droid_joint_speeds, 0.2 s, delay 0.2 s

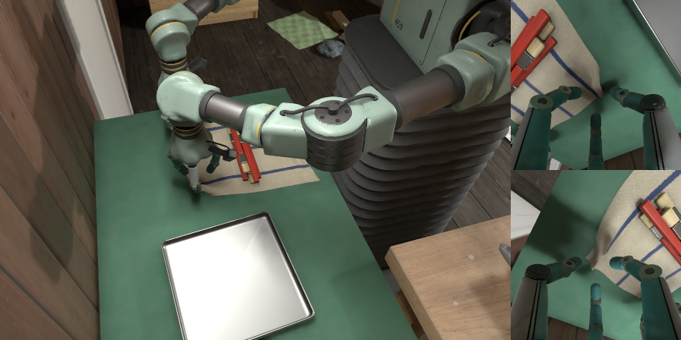R joints 83 12 -89 58 -124 101 92, 619 -74 55, -1 5 -100, -22 98 5, 48, tips 0 -32 146, 28 16 146, -27 16 146. L joints 84 19 -91 64 -122 100 97, 611 117 54, -1 -5 -100, 13 99 -5, 48, tips 0 32 147, 28 -16 147, -27 -16 147. Torso joints 374. Base. Camera 613 714 753, -14 -63 -76, -98 22 0

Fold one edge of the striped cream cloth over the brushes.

[-0.09, -0.05, 0.00, -0.09, -0.02, -0.09, 0.00, 0.66, 0.000, 0.000, 0.000, 0.000, 0.000, 0.000, 0.000, 0.000, 0.000, -0.08, -0.03, 0.00, -0.05, -0.02, -0.08, 0.03, 0.66, 0.000, 0.000, 0.000, 0.000, 0.000, 0.000, 0.000, 0.000, 0.000, 0.000, 0.000, 0.000, 0.00]
